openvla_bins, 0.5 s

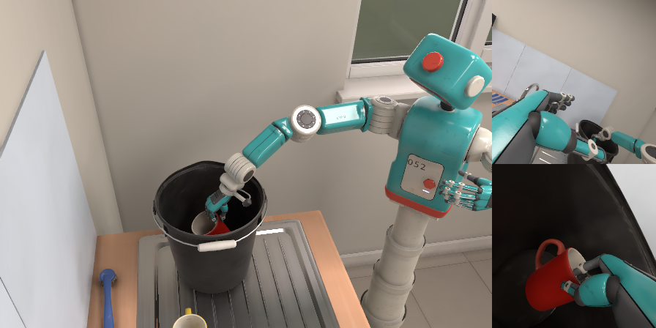R -69 148 1194, 11 76 64, -93 30 -19, 0, tips 11 28 81, 14 37 83, 3 34 83, -8 37 79, -18 45 71. L 392 28 855, -70 -41 58, 71 -26 66, 63, tips 10 8 81, 14 -69 82, 3 -70 83, -8 -70 80, -19 -69 68. Camera 1938, 1 -79 -62

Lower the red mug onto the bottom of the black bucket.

133 139 139 131 133 121 2 128 128 128 128 128 128 128 128 128 128 128 128 128 128 128 128 128 128 128 128 128 255 128 128 128 128 128 128 128 128 128 128 128 128 128 128 128
